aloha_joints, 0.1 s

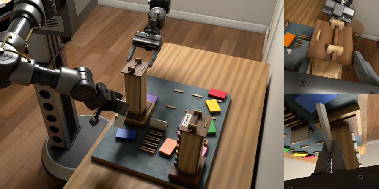R joints 89 85 -114 114 -36 16 48, 410 -405 965, 26 59 -77, -93 36 -4, 4. L joints 87 -1 -101 89 -18 8 -98, 439 -251 1089, -17 -87 -47, -98 19 0, 81. Torso joints 815. Base. Camera 653 -1228 1756, -16 75 -64, 98 21 0
[1.514, -0.013, -1.770, 1.556, -0.307, 0.146, -1.708, 0.74, 1.553, 1.492, -1.995, 1.984, -0.625, 0.278, 0.837, 0.04, 0.815, 0.000, 0.000, 0.000]

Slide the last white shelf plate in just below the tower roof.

[1.514, -0.012, -1.770, 1.557, -0.307, 0.146, -1.709, 0.65, 1.493, 1.587, -2.020, 2.047, -0.478, 0.369, 0.553, 0.00, 0.815, 0.000, 0.000, 0.000]
